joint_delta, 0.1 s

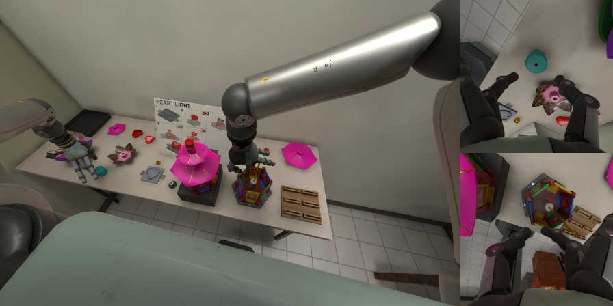R joints 117 -1 -113 110 -66 16 -102, 417 33 1011, 7 -9 -99, 50 -86 12, 16, tips 0 -18 145, 23 103 129, 0 15 146, -23 102 129. L joints 91 76 -124 49 -65 22 -75, 371 754 865, -2 -2 -100, 79 61 -3, 62, tips 0 41 145, 23 -103 129, 0 -39 147, -23 -103 129. Torso joints 780. Base. Head 13 53. Camera 126 21 1498, 58 13 -81, 22 -98 0

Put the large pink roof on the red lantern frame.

R543544522517486528519507t500495500i500499500m500505500r500500500 L502500500502498498500500t500500500i500501500m500500500r500501500 B500500500
